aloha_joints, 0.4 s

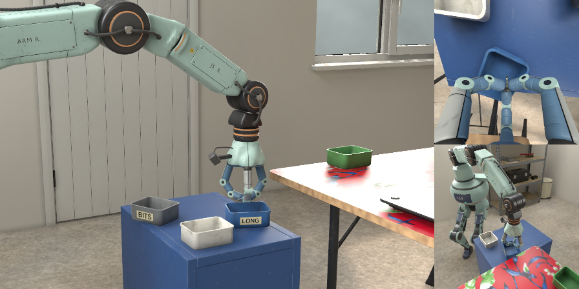R joints -45 68 48 -9 57 -62, 434 486 51, -1 -1 -100, -37 93 0, 7, tips 0 -11 132, 10 6 132, -11 6 132. Torso joints 181. Camera 774 -868 487, -28 94 -21, 96 29 0
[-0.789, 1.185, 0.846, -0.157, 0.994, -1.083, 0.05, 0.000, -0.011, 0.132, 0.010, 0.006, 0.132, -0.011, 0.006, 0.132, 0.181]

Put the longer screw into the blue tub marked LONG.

[-0.778, 1.219, 0.817, -0.165, 0.987, -1.155, 0.00, 0.000, -0.008, 0.129, 0.004, 0.003, 0.128, -0.004, 0.002, 0.128, 0.181]
